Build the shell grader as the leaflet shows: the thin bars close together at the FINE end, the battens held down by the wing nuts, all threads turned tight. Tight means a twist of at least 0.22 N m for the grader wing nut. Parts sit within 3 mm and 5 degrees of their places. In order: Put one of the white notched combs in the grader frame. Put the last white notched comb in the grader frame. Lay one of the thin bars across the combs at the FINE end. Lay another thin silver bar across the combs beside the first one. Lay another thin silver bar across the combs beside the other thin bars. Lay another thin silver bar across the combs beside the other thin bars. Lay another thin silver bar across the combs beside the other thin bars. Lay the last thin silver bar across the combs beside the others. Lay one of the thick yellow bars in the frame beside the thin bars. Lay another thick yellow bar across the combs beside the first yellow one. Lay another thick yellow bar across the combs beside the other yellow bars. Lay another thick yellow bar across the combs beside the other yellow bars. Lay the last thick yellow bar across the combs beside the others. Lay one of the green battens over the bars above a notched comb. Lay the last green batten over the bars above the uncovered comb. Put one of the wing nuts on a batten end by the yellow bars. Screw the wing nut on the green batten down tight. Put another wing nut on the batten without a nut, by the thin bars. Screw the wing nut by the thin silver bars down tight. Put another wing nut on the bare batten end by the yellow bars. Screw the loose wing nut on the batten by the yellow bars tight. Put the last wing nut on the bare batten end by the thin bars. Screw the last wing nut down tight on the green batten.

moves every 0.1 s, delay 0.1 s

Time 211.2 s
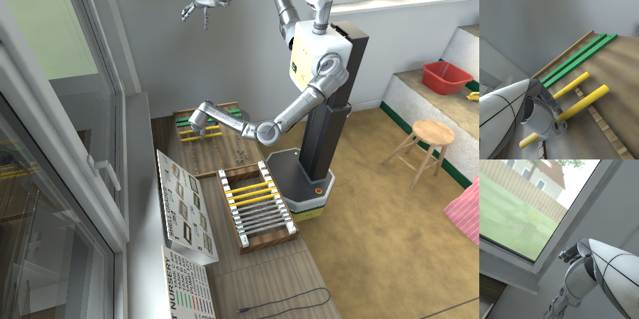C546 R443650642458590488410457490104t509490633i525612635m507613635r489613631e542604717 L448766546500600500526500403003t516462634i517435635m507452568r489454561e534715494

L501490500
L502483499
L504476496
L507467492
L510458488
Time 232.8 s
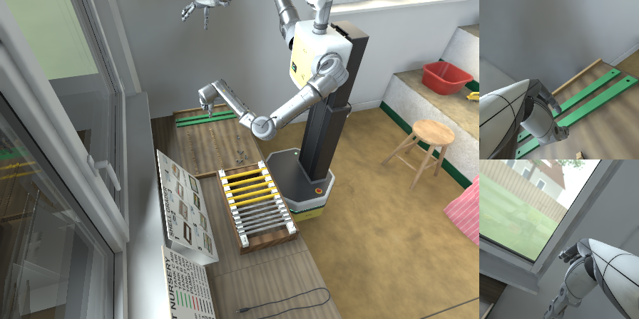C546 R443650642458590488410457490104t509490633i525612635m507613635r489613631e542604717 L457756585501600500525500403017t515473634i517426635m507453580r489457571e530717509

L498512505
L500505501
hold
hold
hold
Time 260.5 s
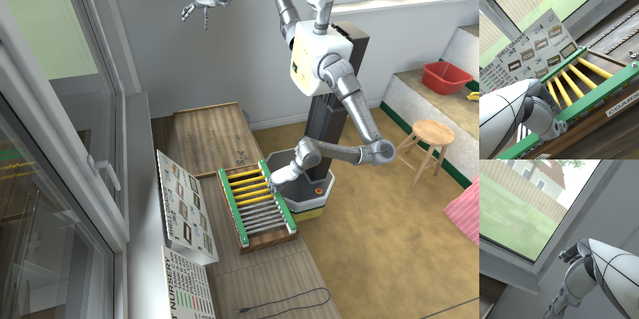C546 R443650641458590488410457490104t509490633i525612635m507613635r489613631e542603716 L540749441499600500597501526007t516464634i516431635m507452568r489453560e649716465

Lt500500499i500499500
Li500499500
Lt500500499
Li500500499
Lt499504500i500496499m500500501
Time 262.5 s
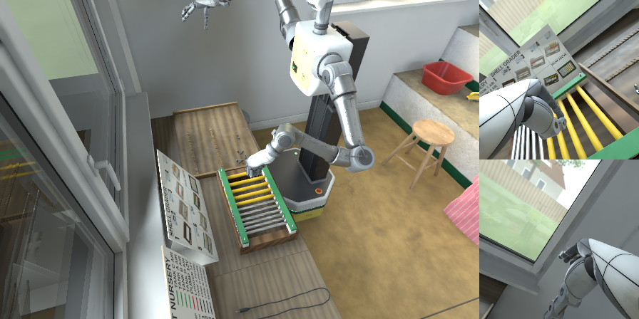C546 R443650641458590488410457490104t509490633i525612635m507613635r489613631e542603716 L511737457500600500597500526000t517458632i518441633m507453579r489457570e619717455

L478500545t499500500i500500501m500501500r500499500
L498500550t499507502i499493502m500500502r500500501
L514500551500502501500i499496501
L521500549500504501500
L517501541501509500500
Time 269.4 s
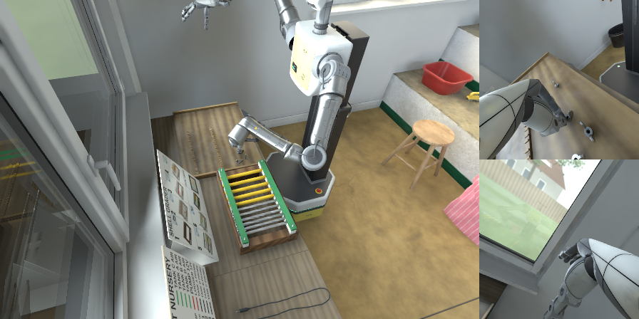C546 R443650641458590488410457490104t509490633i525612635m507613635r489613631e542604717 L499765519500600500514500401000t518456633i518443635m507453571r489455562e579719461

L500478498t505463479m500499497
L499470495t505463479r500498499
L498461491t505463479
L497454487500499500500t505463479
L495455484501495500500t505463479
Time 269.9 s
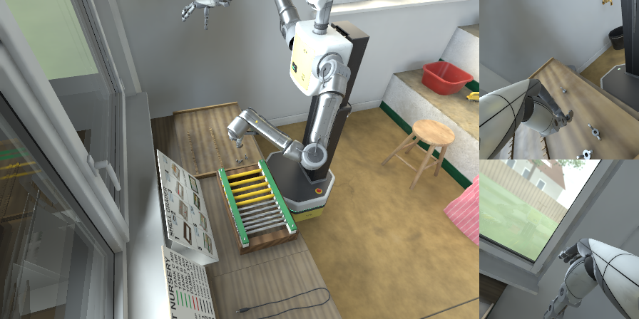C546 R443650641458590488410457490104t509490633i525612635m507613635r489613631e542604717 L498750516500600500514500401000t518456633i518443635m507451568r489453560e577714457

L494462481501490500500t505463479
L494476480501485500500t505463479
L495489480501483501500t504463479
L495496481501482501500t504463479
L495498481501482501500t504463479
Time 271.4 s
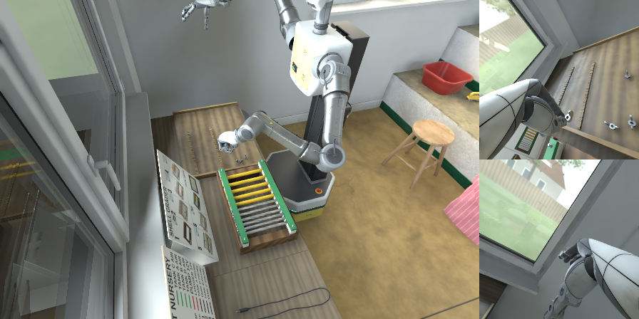C546 R443650641458590488410457490104t509490633i525612635m507613635r489613631e542604717 L486735485494600502589507455000t518456633i518443635m507451568r489453560e592710451

L495498482500481501500t504463479i509540474
L495498482500481502500t504463479
L495498482500482502500t504463479
L495498482500482501500t504463479
L495498483501481501500t504463479
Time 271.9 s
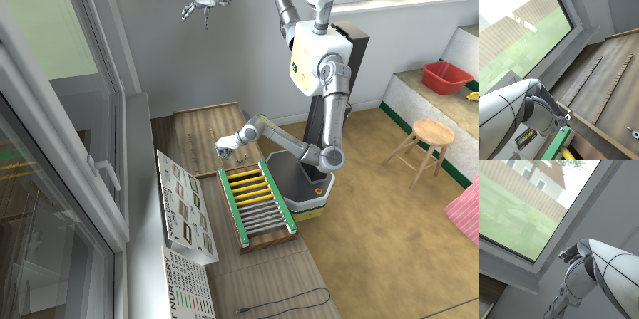C546 R443650641458590488410457490104t509490633i525612635m507613635r489613631e542604717 L483734476491600501598509484000t518456633i518443635m507451568r489453560e593713453

L494499483500482501500t504463479
L495506485500487501500t504463479
L496512488500492501500t504463479
L498514491499496500500t504463479
L499512494t504463479
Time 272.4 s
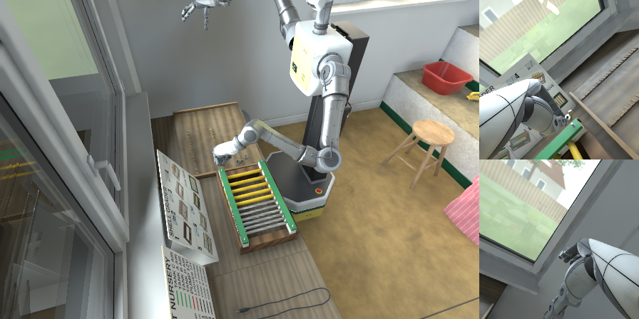C546 R443650641458590488410457490104t509490633i525612635m507613635r489613631e542604717 L479738468490600500599510508000t518456633i518443635m507451568r489453560e592718456

L500507498t504463479
L501502500t504463479
Lt504463479
Lt504463480
Lt504463480
Lt504463479
L501499501499500502500t504463479
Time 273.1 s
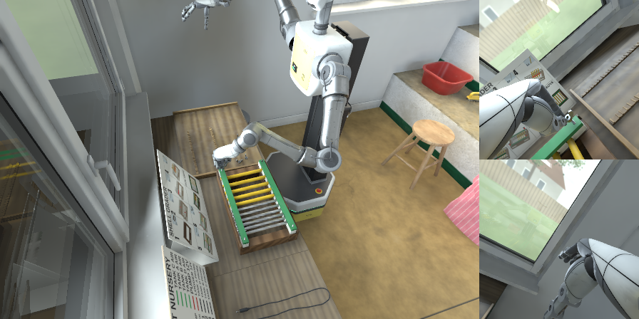C546 R443650641458590488410457490104t509490633i525612635m507613635r489613631e542604717 L479740467490600499599510508000t518456633i518443635m507451568r489453560e592719457

L503500501498500505500t504463479
L504501502498500506500t504463479
L503502501t504463479
L501503500t503463479
L500503500t503463479
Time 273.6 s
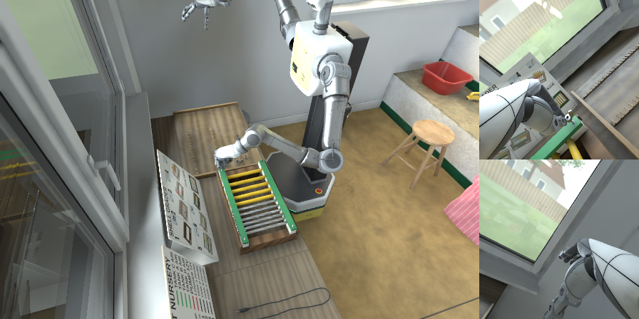C546 R443650641458590488410457490104t509490633i525612635m507613635r489613631e542604717 L479741468484599497598516508000t518456633i518443635m507451568r489453560e596722459

L501502500t503463479
L502501501t503464479
Lt503464479
L502500501t503464480
Lt503464480
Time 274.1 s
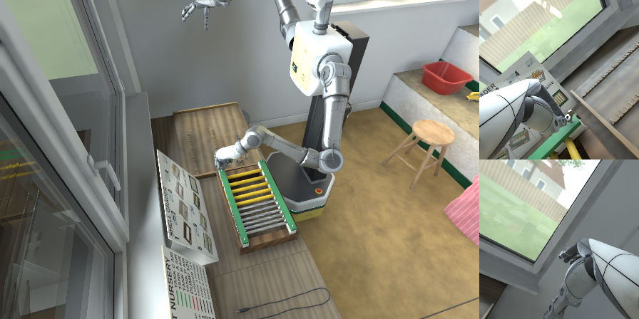C546 R443650641458590488410457490104t509490633i525612635m507613635r489613631e542604717 L480742468484599497598516508000t518455633i518443635m507451568r489453560e596722459

L500500500t503464480
Lt503464480
L501501500t503464480
Lt503464480i509540473
Lt503464480
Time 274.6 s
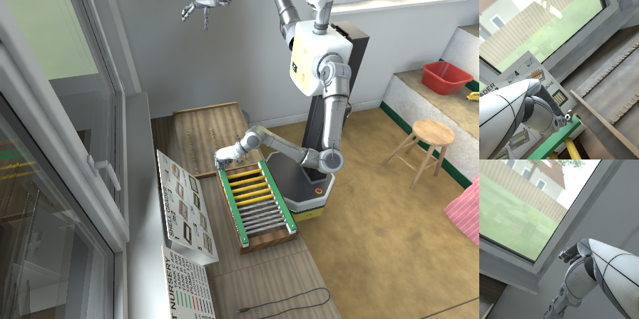C546 R443650641458590488410457490104t509490633i525612635m507613635r489613631e542604717 L480742468484599497598516508000t518455633i518443635m507451568r489453560e596723459

Lt503464480
Lt503464480
Lt503464480
L501499501t503464480
L501496501t503464480
L501494500t503464480
L501492500t503464480
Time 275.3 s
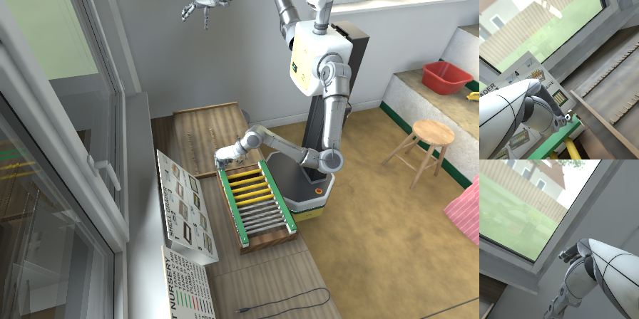C546 R443650641458590488410457490104t509490633i525612635m507613635r489613631e542604717 L480741468484599497598516508000t518455633i518443635m507451568r489453560e596722459

L501493500t503464480
Lt503464480
Lt503464480
Lt503464480
Lt503464480
L501500500t503464480
L502501501500500501500t503464480
L502502501t503464480
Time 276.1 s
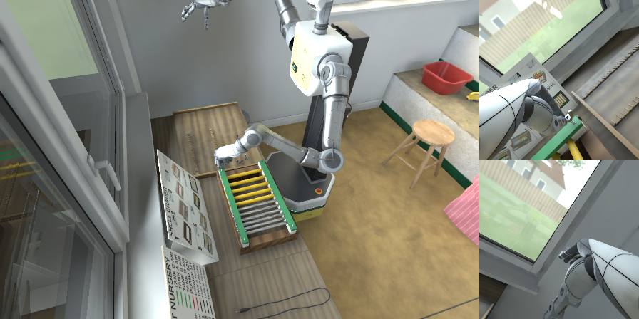C546 R443650641458590488410457490104t509490633i525612635m507613635r489613631e542604717 L480740468484599497598516508000t518455633i518443635m507451568r489453560e596722458

L501502500t503464480
L501503500t503464480
L501503500t503464480
Lt503464480i509541473
L500500500t502464480
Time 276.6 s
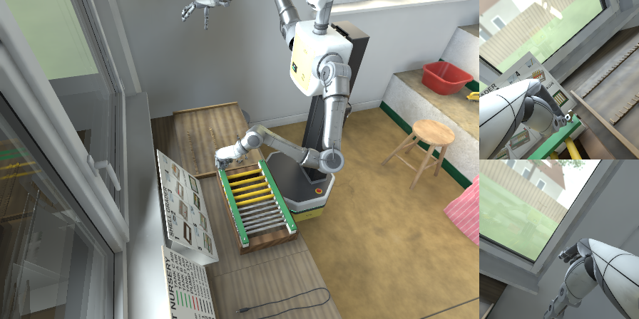C546 R443650641458590488410457490104t509490633i525612635m507613635r489613631e542604717 L480742468483599497598517508000t518455633i518443635m507451568r489453560e596723459

L499500500t502464480
L499500499t502464480
L501500500t502464480
L503500501t502464480
Lt502464480
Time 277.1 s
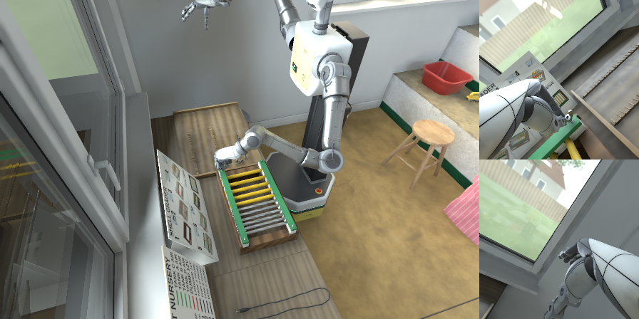C546 R443650641458590488410457490104t509490633i525612635m507613635r489613631e542604717 L479743468483599497598517508000t518455633i518443635m507451568r489453560e596723459

L501500501t502464480
L500501500t502465480
Lt502465480
Lt502464480
Lt502464480
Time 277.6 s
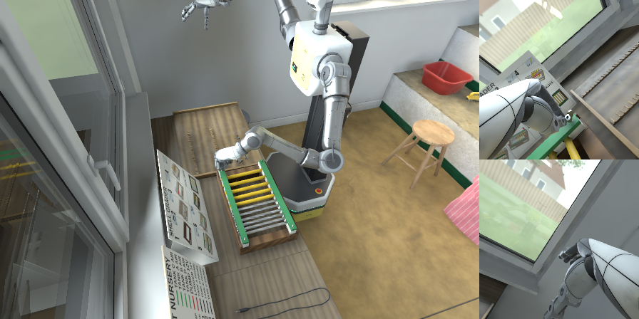C546 R443650641458590488410457490104t509490633i525612635m507613635r489613631e542604717 L479743468483599497598517508000t518455633i518443635m507451568r489453560e596723459

Lt502464480
Lt502465480
L501500501499499501500t502465480
L501501501t502465480
L502502500t502465480
L501502500t500481492i504523489
Lt500500501i500501500
Lt500501500i500499500
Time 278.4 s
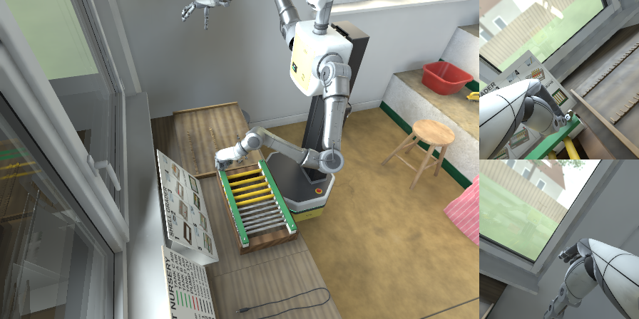C546 R443650641458590488410457490104t509490633i525612635m507613635r489613631e542604717 L479744468483598496598518509000t518456633i518443636m507451568r489453560e597724460

hold
Lt500500499i500500499
L501499500t500500499i500500499
Lt499504499i499496499m500500501r500500501
Lt499507500i499493499m500500502r500502505
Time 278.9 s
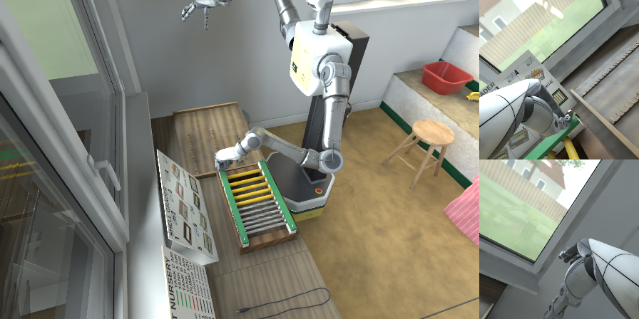C546 R443650641458590488410457490104t509490633i525612635m507613635r489613631e542604717 L479744468483598496598518509000t517458633i518440635m507451568r489453560e597724460

Lt499506501i499493500m500501507r500501505
Li499497501m500501505r500501506
L501499505501499497500t499503501i499497501m500501507r500501505
L500500512502498493500m500500506r500502505
L502499518503496490500t500504501i500497500
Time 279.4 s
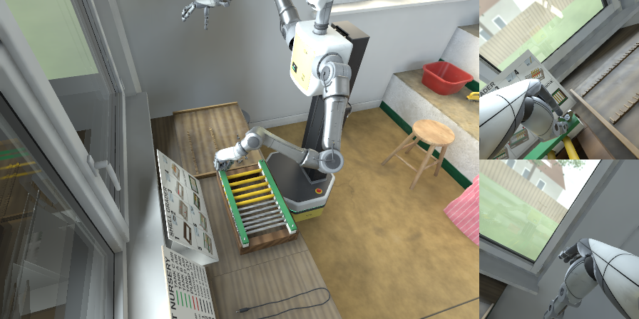C546 R443650641458590488410457490104t509490633i525612635m507613635r489613631e542604717 L480744469486599497598515510007t516466634i516432636m507453576r489455568e594724460

L508498520503495489500r500501502
L515497517503496491500i500498500m499500501
L520498511502496495500t500504500i500497500
L521499501501495498500t500502499i500502499
L517499492500495500500t499505500i500499499
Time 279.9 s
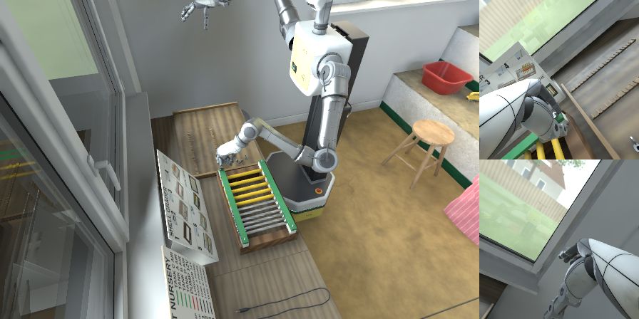C546 R442650641458590488410457490104t509490633i525612635m507613635r489613631e542604717 L485744477499600500598501517014t515470635i516425636m507453580r489457571e592723460

L511500486500496500500t500501500i500501499
L504500481500496500500t499504500i499496500
L496500481500495499500i499497500
L490500485500495499500t499504500i498493500
L486500493500495500500i498492500
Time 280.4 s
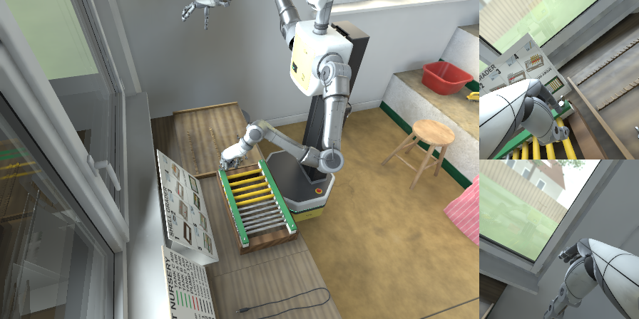C546 R443650642458590488410457490104t509490633i525612635m507613635r489613631e542604717 L489744470500600500597500525019t514475634i517427635m506453580r489457571e596723459

L485500501500495501500i499491501
L488500510499496500500i499492501
L493499519499496500500
L499499523500496500500
L505499523500496500500
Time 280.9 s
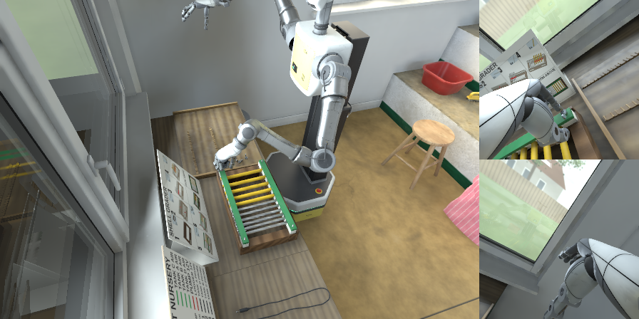C546 R443650641458590488410457490104t509490633i525612635m507613635r489613631e542604717 L483744472500600500594500535026t514477634i515418636m506453580r489457571e587726463

L510499519500496500500i501502500
L514500513500496500500i502506500
L515500504500496500500i502509499
L514499494500496500500i501510499
L510499485500495500500i501510499
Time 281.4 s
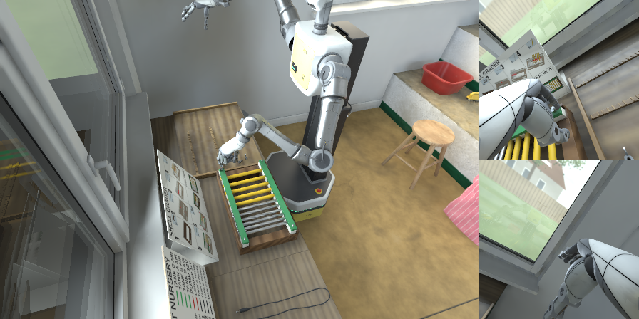C546 R443650642458590488410457490104t509490633i525612635m507613635r489613631e542604717 L488744478500600500591500542027t514477634i516416636m506453580r489457571e590729465

L504500481500495500500i500508499
L497500481500495500500
L491500483500495500500
L487500491500495500500i498497501
L485500500500495500500i498494502
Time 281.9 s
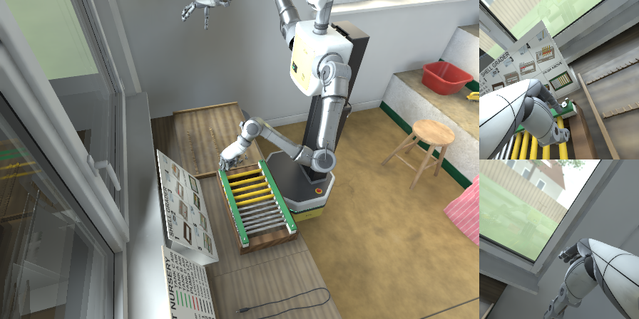C546 R443650642458590488410457490104t509490633i525612635m507613635r489613631e542604717 L488744470500600500587500549020t514477634i518429634m506453580r489457571e590728464

L486500510500496500500i498493502
L490500518500496500500i499493501
L496500522500495500500i500494500
L501499524500496500500i500496500
L507499520500496500500i501502500
